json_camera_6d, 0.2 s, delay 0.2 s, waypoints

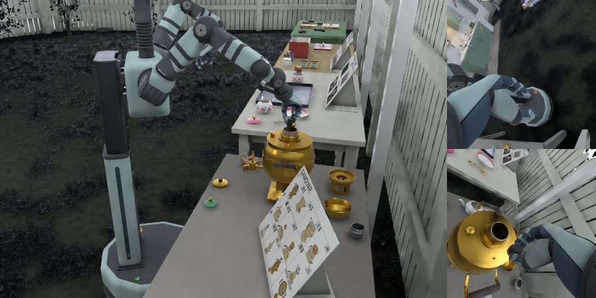R 245 -108 1485, -2 90 43, 82 -23 52, 18, tips 13 25 104, 19 56 105, 5 56 105, -8 36 47. L -95 -438 2122, 13 88 45, 96 -22 14, 35, tips 13 -15 104, 20 -63 105, 6 -63 106, -8 -33 55. Base. Camera 1611, 0 -90 -44
{"right": {"position": [0.245, -0.108, 1.485], "rotation": [-0.566, -0.366, 0.739, 0.825, -0.233, 0.515], "gripper": 0.018, "thumb": [0.013, 0.025, 0.104], "index": [0.019, 0.056, 0.105], "middle": [0.005, 0.056, 0.105], "ring": [-0.008, 0.036, 0.047]}, "left": {"position": [-0.095, -0.438, 2.122], "rotation": [-0.226, -0.419, 0.879, 0.965, -0.221, 0.143], "gripper": 0.035, "thumb": [0.013, -0.015, 0.104], "index": [0.020, -0.063, 0.105], "middle": [0.006, -0.063, 0.106], "ring": [-0.008, -0.033, 0.055]}, "base": [0.000, 0.000, 0.000]}

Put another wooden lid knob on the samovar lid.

{"right": {"position": [0.247, -0.105, 1.482], "rotation": [-0.561, -0.371, 0.740, 0.828, -0.232, 0.511], "gripper": 0.004, "thumb": [0.015, 0.049, 0.094], "index": [0.019, 0.042, 0.100], "middle": [0.005, 0.043, 0.100], "ring": [-0.008, 0.035, 0.048]}, "left": {"position": [-0.093, -0.438, 2.118], "rotation": [-0.214, -0.424, 0.880, 0.968, -0.216, 0.131], "gripper": 0.036, "thumb": [0.013, -0.015, 0.104], "index": [0.020, -0.063, 0.105], "middle": [0.006, -0.063, 0.106], "ring": [-0.008, -0.034, 0.054]}, "base": [-0.004, 0.009, -0.011]}
